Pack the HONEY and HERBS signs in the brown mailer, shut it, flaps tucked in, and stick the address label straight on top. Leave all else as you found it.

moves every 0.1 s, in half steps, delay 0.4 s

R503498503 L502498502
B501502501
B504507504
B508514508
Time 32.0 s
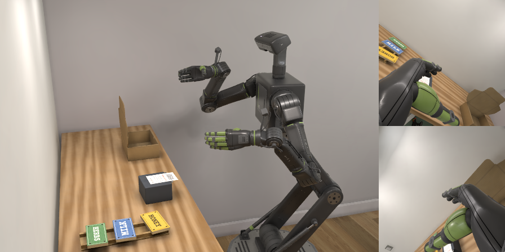C519 R503606748473498404404501527096t515488623i521606624m504606625r487607622l472604602e525666833 L526648656432514572573507568096t515512623i521394624m504394625r487393622l472396602e622699667

B512521512
L497502495 B516528516
B519534520
B522539523
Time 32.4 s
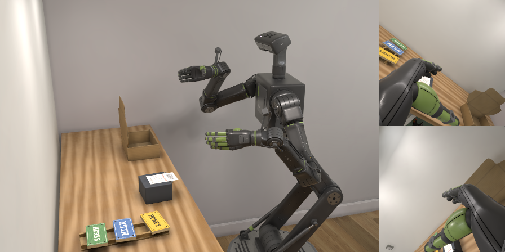C519 R503606747473498404404501527096t515488623i521606624m504606625r487607622l472604602e524666831 L526648655431514571573508568096t515512623i521394624m504394625r487393622l472396602e622699666

B525544526
B527549528
B529553530
B531556532
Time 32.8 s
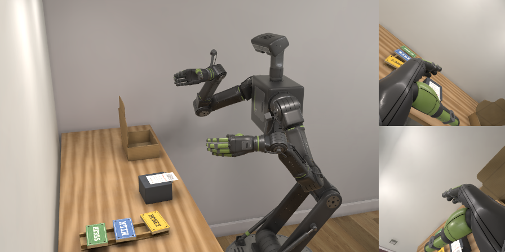C519 R497606726479498402402501521096t515488623i521606624m504606625r487607622l472604602e516666815 L526648636428514568569507572096t515512623i521394624m504394625r487393622l472396602e621699654

B532559534
B533560535
B533561536
B533561536
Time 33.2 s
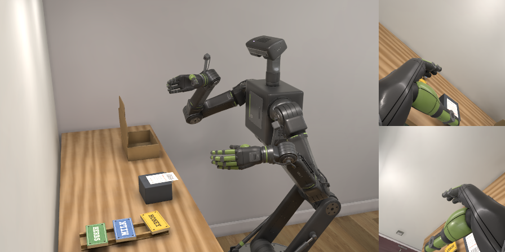C519 R492606693487498401401501513096t515488623i521606624m504606625r487607622l472604602e503666784 L528648605422514561562507578096t515512623i521394624m504394625r487393622l472396602e621699633

B533559534
B532558533
B531556532
B529552530
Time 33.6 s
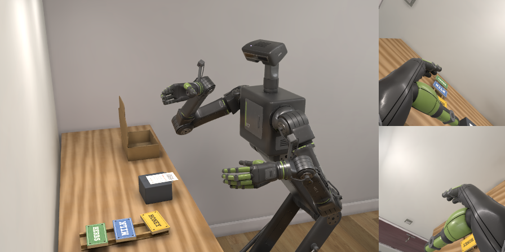C519 R489606651498498400400501502096t515488623i521606624m504606625r487607622l472604602e490666744 L535649568416514552553507584096t515512623i521394624m504394625r487393622l472396602e624699606

B527548528
B524544526
B521538523
B518533519
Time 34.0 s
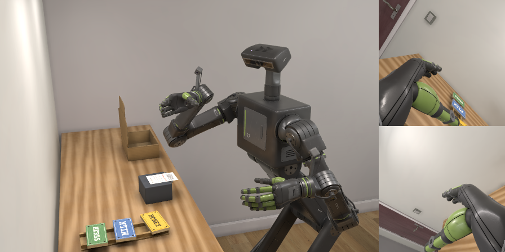C519 R490606612508498400400501492096t515488623i521606624m504606625r487607622l472604602e482666704 L544649534411514543545507589096t515512623i521394624m504394625r487393622l472396602e630699581

B515527516
B512520512
B508514508
B504507504
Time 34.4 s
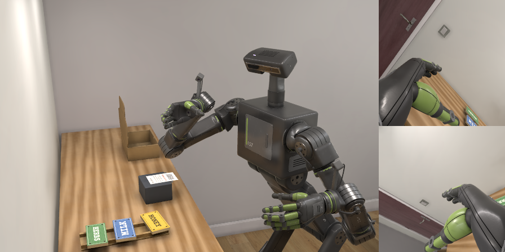C519 R494606584516498401401501484096t515488623i521606624m504606625r487607622l472604602e478666674 L554649510408514536538507592096t515512623i521394624m504394625r487393622l472396602e636699563

hold
hold
hold
hold
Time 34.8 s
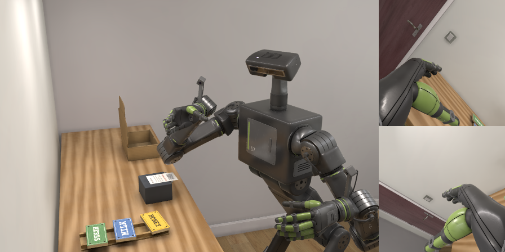C519 R496606571519498402402501481096t515488623i521606624m504606625r487607622l472604602e478666658 L559649500407514533535507594096t515512623i521394624m504394625r487393622l472396602e640699554

hold
hold
hold
hold
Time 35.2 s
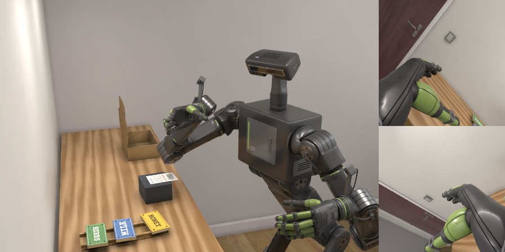C519 R496606573519498402402501481096t515488623i521606624m504606625r487607622l472604602e478666658 L559648501407514533535507594096t515512623i521394624m504394625r487393622l472396602e640699553

R489512505506500501500i500498501r500496500l500497502 L485502518495502497500i500502501r500505500l500503502
R474528502513500503500t500509502i500496501m500498500 L470510531492506492500t500492502i500504501m500502500
R455546500522498505500t500504501m500495500 L451518548488510484500t500496501m500504500
R442558498528498508500t500512503i500493502m500494500r500499500 L435522559484514481500t500487503i500506502m500506500
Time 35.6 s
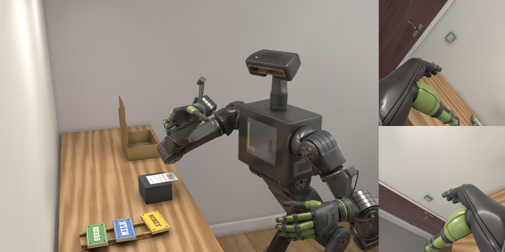C519 R496606572519498402402501481096t515488623i521606624m504606625r487607622l472604602e478666657 L559649500407514533534507594096t515512623i521394624m504394625r487393622l472396602e640699553

R436566500533500509500t500498500i500500501m500498500 L427526567481516480500t500501500i500500501m500503500
R434570498535500509500e488488546 L427526567481516480500
R436570496535498509500e489486541 L427526569481514480500m500499500
R436568498535498509500e490486531 L427526569483514479500
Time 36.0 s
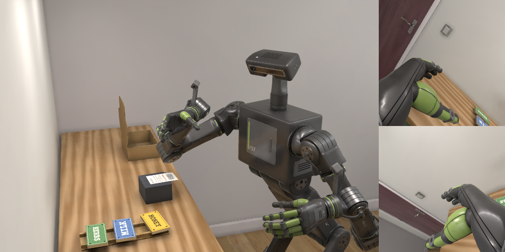C519 R489614571520511403402501480094t515494625i521601625m504603625r488603622l472601604e477667663 L551652508410524537541510591094t515507624i521398625m504397625r487398622l472399604e640699552

R436568498535500509500 L427526569483516477500
R436568498533500509500 L427526569481516478500
R436568496533498509500 L425526570481514480500e433478447
R436572496535500509500 L423526570481514480500e412488454
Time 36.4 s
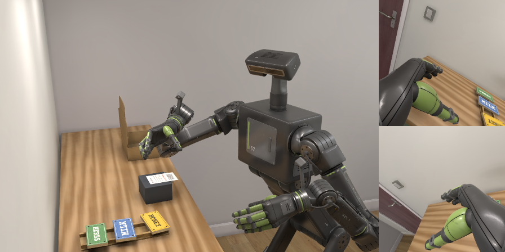C519 R475631570519538409402499479094t515492624i521600626m504602625r488602622l472601604e474666673 L534660523421544543553515583093t515507624i521400626m504399625r487398622l472399604e638695546

R436572496535500509500 L424526572481516480500e396492464
R436570496535500509500 L425528570481516478500e385498478
R436568496535500509500 L425526570481514478500
R438570495533498509500 L424526572481514480500
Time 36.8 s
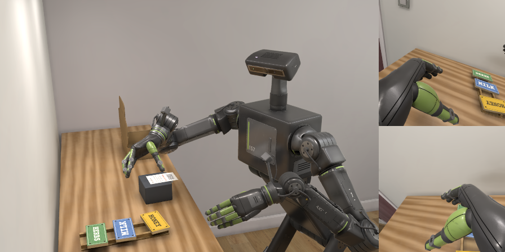C519 R460648569517561423403498477094t515492624i521600626m504602625r488602622l472601604e473663676 L518667538435562544565516574094t515508624i521400626m504398625r487398622l472399604e628689534

R439572493533498509500 L424528574481516480500
R437570493533500511500 L424528574481516478500
R439568493531500510500 L426528572481516480500
R441566494528500508500 L426530572483516479500
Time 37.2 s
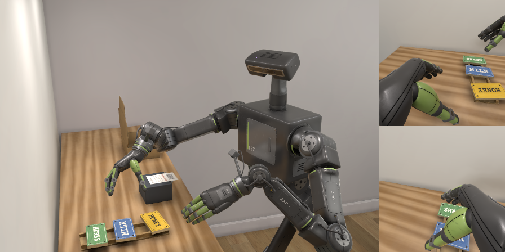C519 R445665568512580442403498476094t515492624i521600626m504602625r488602622l472601604e472660673 L501674552452578540576514564094t515508624i521400626m504398625r487398622l472399604e603689528

R448556495520500506500 L427530569483514479500
R452550496511500504500 L431530568484512483500
R463538498505500503500 L443534558489510488500
R473526500 L455536547494506493500
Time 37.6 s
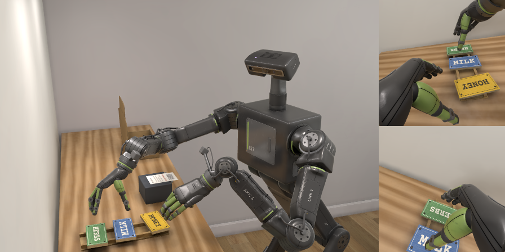C519 R431683566508593463403498474094t515492624i521600626m504602625r488602622l472601604e473658664 L485682568471590533585509552094t515508624i521400626m504398625r487398622l472399604e577686533

R487512499 L466534532
L478526521498500500500
L492514510
L499502504
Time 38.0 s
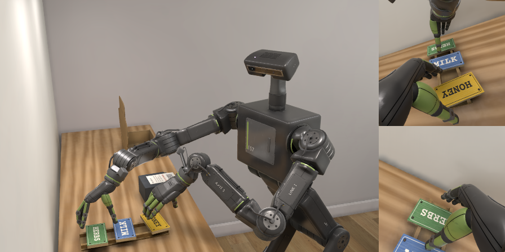C519 R420693566506596471404498473094t515492624i521600626m504602625r488602622l472601604e475658656 L470690581485595526590502544094t515508624i521400626m504398625r487398622l472399604e559682543

hold
hold
hold
hold
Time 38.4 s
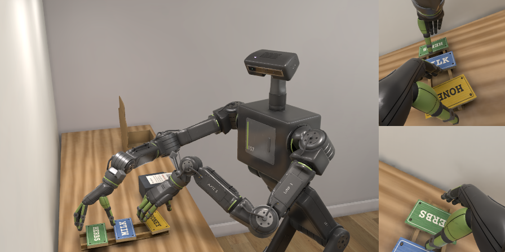C519 R419694566505596471404497474094t515492624i521600626m504602625r488602622l472601604e476658655 L466695585486596525590502543094t515508624i521400626m504398625r487398622l472399604e555683548

R504496501 L504496499
R506494501 L506496499
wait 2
R502498502
hold
R500510500500502500500t500512500i500492499m500488500r500488500l501491504e501496496 L502508502t500489500i500508499m500512500r500512500l501509504
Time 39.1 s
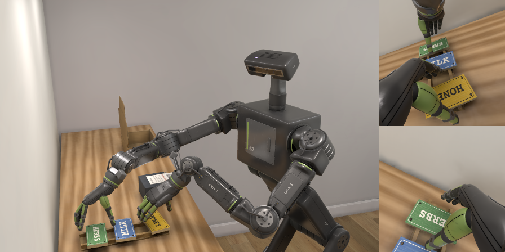C519 R419694566505596471404497474094t515492624i521600626m504602625r488602622l472601604e476658655 L466695585486596525590502543094t515508624i521400626m504398625r487398622l472399604e555683548

R497528497 L500526502500502500500
R497536497t500510500i500492499m500488500r500489500l500491504 L500536500t500490500i500508499m500512500r500512500l500509504
R500536498t500510500i500490500m500488500r500489500l500491502 L502534498t500491500i500510500m500512500r500512500l500509502
R502522500t500511500i500488500m500488500r500488500l500492501 L502522500t500489500i500512500m500512500r500511500l500508501
R502506502t500510500i500489500m500495500r500495500 Lt500490500i500511500m500505500r500498500
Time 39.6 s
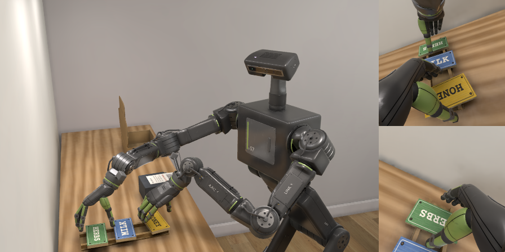C519 R419696566505596471403497475082t515499625i521595626m504596625r488596622l472597606e475658655 L466697585486596525590502543082t515502625i521405626m504405625r488405622l472403606e555683548

Rt500505500i500501500m500500499r500500499l500498500 Lt500496500i500499500m500500499r500501500l500502500
Rt500517499i500497500m500498499r500499500 L504502501502500500500t500484499i500503500m500503499r500502500
Rt500528497i500491500m500494499r500497500 L502502502t501473497i500510499m500507499l500501500
Rt500529496i500488499m500492499 Lt501472496i500513499m500509499r500504500
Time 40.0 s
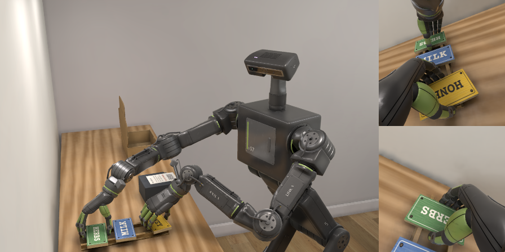C519 R418702565505596471403497474063t516506625i521584626m504584626r487583622l473585609e477660654 L466703585486596525591503542063t516494625i521416626m504417626r487417622l473415609e558686549

R502488500t500530495i500485499m500489499l500498500 L502490502t501471496i500516499m500511499l500503500
R502468500 L502472502t501471495l500504500
R503440503t499529495 L504450499t500471495m500511498l500502500e484476491
R506420509r501496500l501497500 L512430497500498500500r500504499l500502500e481468488
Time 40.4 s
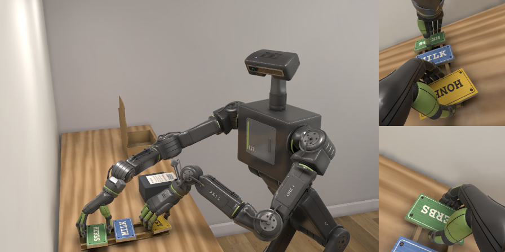C519 R419702565505596471403497474061t516509625i521585626m504585625r487585622l473585609e477660654 L466703585486596525591502542061t516491625i521415625m504415625r487416622l473416609e558687549

R518418527 L531424491498492500500e489470480
R532432554500496500500 L556432486500486500500e504466462
R542452579500494500500 L573444478500482500500e517472455
R548468590500494500500 L577454477500482500500
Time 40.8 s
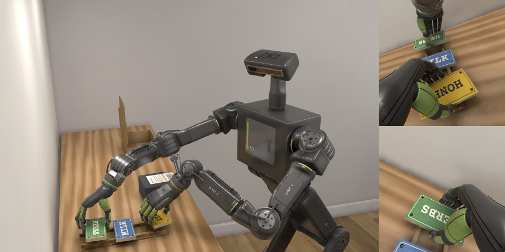C519 R419694565505596471403497475061t517509625i521585626m504585625r487585622l472584609e476658654 L467696584486596525590502543060t517491625i521416626m504416625r487416622l473418609e556684548

R553480593500494498500 L567464479500484500500t498470495r501504500l500502500
R557484590500492498500t497530495l500497501e499504598 L550474485500488500500
R563486589502492498500 L531486491500492498500
R570490585502492498500
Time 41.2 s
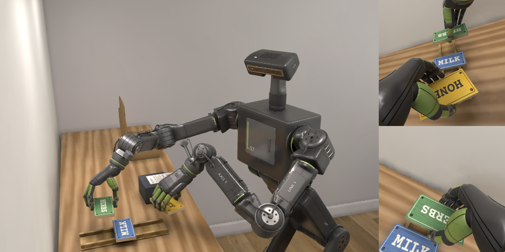C519 R425681578505596471404496472061t517509625i521585626m504584625r488584622l473583609e471655668 L479682581482596523585503552060t517492625i521416626m503416625r487417621l473418609e557678541

R575494580502492500500l501498500 L504498499
R580496575502492500500
R583498570502494498500
R584500565502494498500e525486576
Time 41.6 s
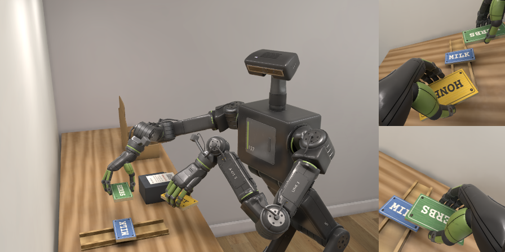C519 R438678598507595471406497467061t516509625i521584626m504584625r488584622l472583609e471657691 L488677578481596522581503559060t516492625i521416626m503416625r488417622l473418609e560677537

R571500554500494498500
R552500540500494498500
R531498522 Lt497470495m501510498
R514498509
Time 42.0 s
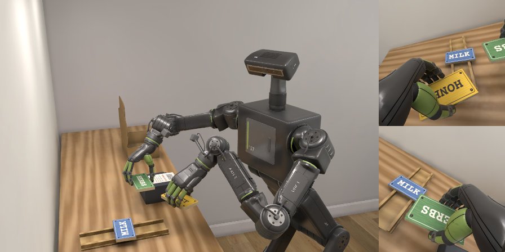C519 R455677615508596472407497463061t515509625i521584626m504584625r488584622l473584609e476657709 L488677578481596522581503559060t516492625i521416626m503416625r488417622l473418609e560677537

R504498501
hold
hold
B499498499
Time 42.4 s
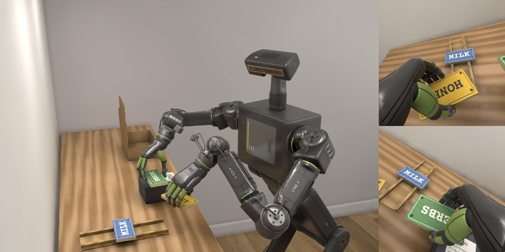C519 R464677622509595472408497460061t515509625i521584626m504584625r488584622l473584609e480654720 L488677578481596522581503559061t515492625i521416626m504416625r488417622l473418609e560677537

B497493497
B494486493
B491478490
B488470486
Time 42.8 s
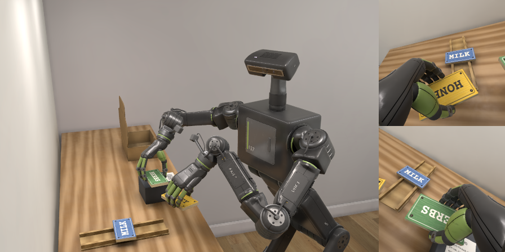C519 R464678623510595472408497460061t515509625i521584626m504584625r488584622l473584609e480654720 L488677578481596522581502559061t515492624i521416626m504416625r488417622l473418609e560677537

B485464483
B482458480
B480453478
B478449476
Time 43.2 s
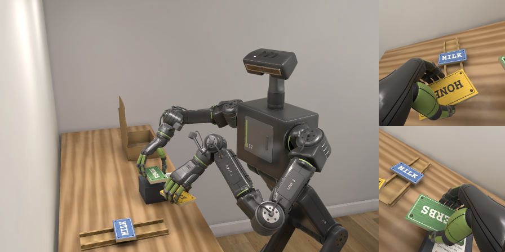C519 R463677632509596472407497462061t515509625i521584626m504584625r488584622l473584609e481654728 L485677587481596523582502557061t515492624i521416626m504416625r488417622l473418609e557677544

B477446474
B475443472
B474441472
B474440472
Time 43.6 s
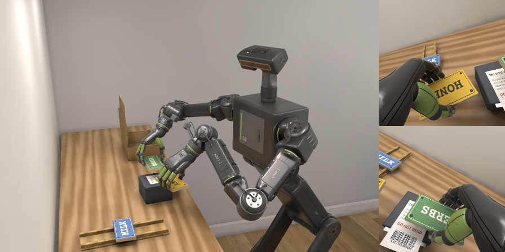C519 R460677662507596471405497468061t515509625i521584626m504584625r488584622l473584609e483654754 L479677615483596523585503552061t515492624i521416626m504416625r488417622l473418609e548677565

B474440472
B475441472
B476444473
B477448475
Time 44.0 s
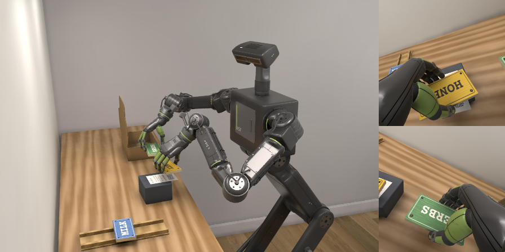C519 R458677700505595471403497476061t515509625i521584626m504584625r488584622l473584609e490654789 L473677652485596525590502544061t515492624i521416626m504416625r488417622l473418609e538677596

B479451476
B481456479
B483461481
B486467484
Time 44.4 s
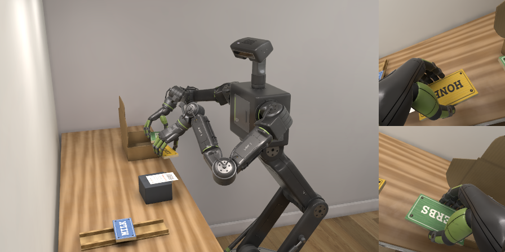C519 R460678739502595470401498485061t515509625i521584626m504584625r488584622l473584609e499654825 L471677690487596526593503536061t515492624i521416626m504416625r488417622l473418609e531677628

Lt500470495i499514498l501503501 B489473487
B492480491
Rt497530495m502490499l500497501 B495488495
Lm501510499l500501500
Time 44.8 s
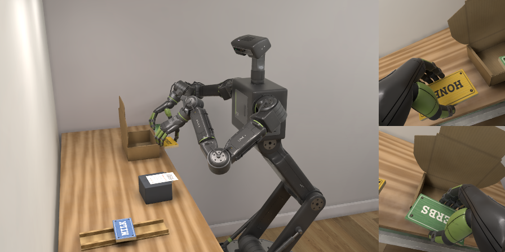C519 R464677767500595470400497491061t515509625i521584626m504584625r488584622l473584609e508654851 L472677717489596526595503531061t515492624i521416626m504416625r488417622l473418609e528677653

hold
Rl500498500
hold
hold
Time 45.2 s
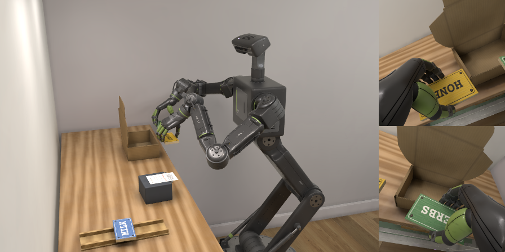C519 R466678778499595470400497494061t515509625i521584626m505584625r488585622l473584609e513654863 L472677728490596527596503528061t515492624i521416625m504417625r488417622l473418609e527677664

hold
hold
hold
Rt499529495m500490498r500496499l500497501
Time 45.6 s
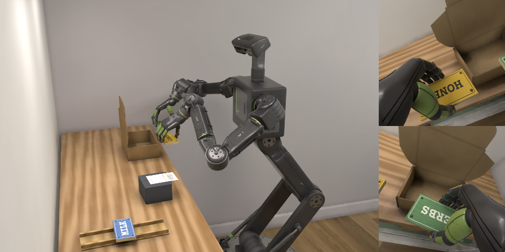C519 R465677777500596470400497493061t514509625i521584626m505585626r488585622l473585609e513654864 L472678727490596527596502528061t515492624i521416625m504416625r488417622l473418609e526677665

hold
R500498502 L500498502
R492498512500498500500 L490500512
R481500525500496500500t500530495i499487499l500499500 L479502527
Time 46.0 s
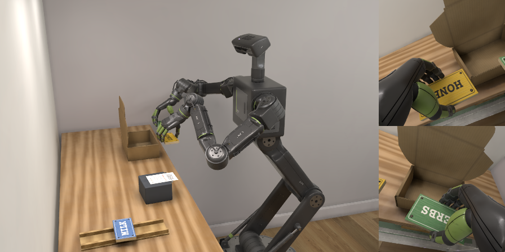C519 R465678777500595470400497494061t514509625i521584626m505585626r488585622l473585609e513654864 L472677728489596527596503528061t515492624i521416625m504416625r488417622l473418609e526677665

R468500542500492500500 L465504545e474480530
R457502557500490500500 L452506560e463454527
R451502564500490500500 L443508568e457436526
R446502569500488502500 L439508569e460444540
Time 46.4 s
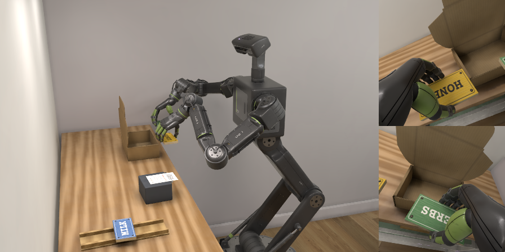C519 R464678779500595470400498493061t514508625i521584626m505584625r488585621l473584609e514654865 L470678729490596527596502528061t515492624i521416625m504416625r488417622l473418609e526677666

R446502569500488502500 L441508568e468466560
R448502569500490500500 L440508571e473476573
R452502562500490500500 L442508572e475468573
R457502555500490502500 L442510570e476452569
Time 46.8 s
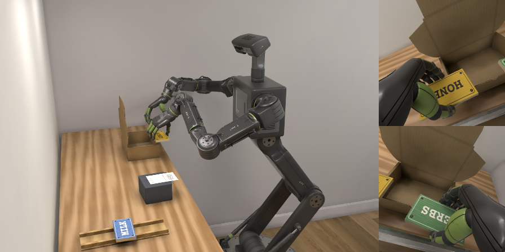C519 R454679792503596470401498485061t514508624i521584626m505584625r488585621l473585609e521651870 L459680743490596526596503528061t515492624i521416625m504416625r488417622l473418609e518668672

R466500542500492502500 L444516561e481446562
R479500527502494502500t501530496r500496500l500498500 L451524548e486452556
R492498512 L469528525e493470534
L487526505e497486513
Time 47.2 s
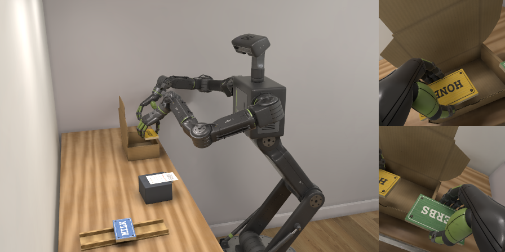C519 R441680807505595470403498477061t514508624i521584626m505584625r488585621l473585609e523649872 L445683759490596526596502528061t515492624i521416625m504416625r488417622l473418609e512661687

Rt501530495l500497500 L497516497e499496504
L501504496
hold
hold
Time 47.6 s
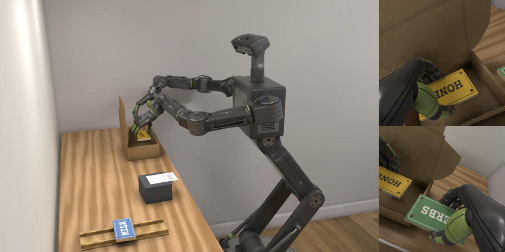C519 R437681812505596471404497473061t515508625i521584626m505584625r488584621l473584609e522649871 L435689767489596526596503529061t515492624i521416625m504416625r488417622l473418609e508651698

Rt499530495r500496500l500497501 L495508497502504500500e500496500
L488522492506508501500e500500492
L490540492e503512495
Rm500491499l501498500 L499554496502502502500e505524503
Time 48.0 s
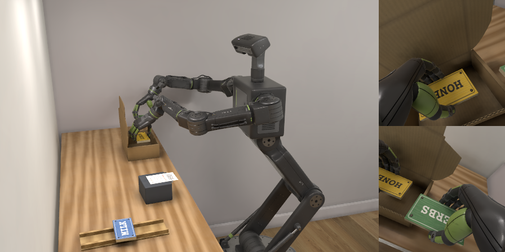C519 R437680812505596471404497473061t516508625i521584626m505584625r488584621l473583609e522649872 L435690767489596527596503529061t515492624i521416625m504416625r488417622l473418609e508650697

L504548499
L504534499
L502524500
L502520500
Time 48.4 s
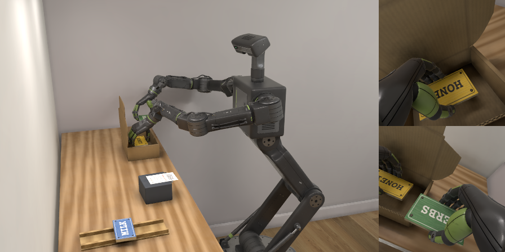C519 R437680812505596471404497473061t516508625i521584626m504584625r487584622l472583609e523649872 L433697766490595530597502525061t515492624i521416625m504416625r488417622l473418609e509651696

R502496498 L503510497
L503502497
hold
hold
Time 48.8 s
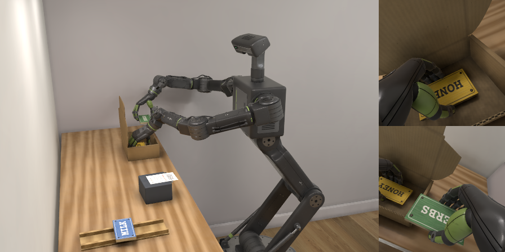C519 R437680812505596471404497473061t516509625i521584626m504584625r487584622l473583609e523649872 L433705766489595530597503525061t515492624i521416625m504416625r488417622l473418609e509656697

L502500500t500477498i500510500m500508499r500503500
Rt498530495 L502498498t500492500i500504500m500503500r500501500l500501500
L503496497t500501500i500499500m500499500r500499500l500499500
L503494497t500503500i500497500m500497500r500496500
L502492498t500504500i500495500m500495500r500494500l500494500
L502488500t500509500i500490500m500489500r500489500l500490498
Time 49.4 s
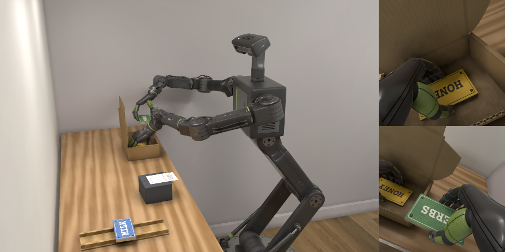C519 R437680812505596471404497473061t516509625i521584626m504584625r487584622l473583609e522649871 L433706766489595530597503525061t515492624i521416625m504416625r488417621l473418609e510657697

L506474499t500507500i500492500m500492500r500492500
L508456500t500503500l500495499
L510434500e491464498
L514422497e490440490
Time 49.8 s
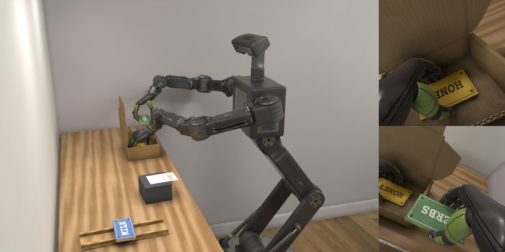C519 R437680812505596471404497473061t516509625i521584626m504584625r487584622l473584609e522649871 L433706766489595530597503525067t515496625i521413625m504413626r488413621l473415609e510656697

L523428476498498502500l500498499e495446466
R503498495 L534442451497496507500e503476440
R504498479 L542466429500496510500e509498422
R503498458t497530495r501496500l500498500 L547482414501496512500
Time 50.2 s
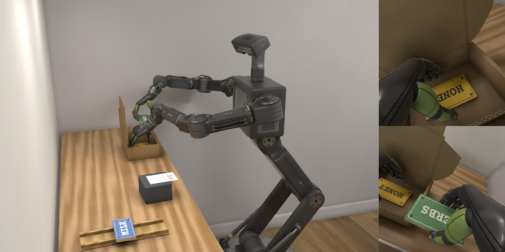C519 R437680812505596471404497473061t516509625i521584626m504584625r487584622l473584609e522649871 L434697767489595530597503525081t515502625i521405626m504406626r488405621l473406607e509652695

R500500436 L552490409499496513500
R500504418 L552492409498494511500
R500504408l500496501 L550494411498494511500e537502416
R501504403 L544492411499494513500e543500417
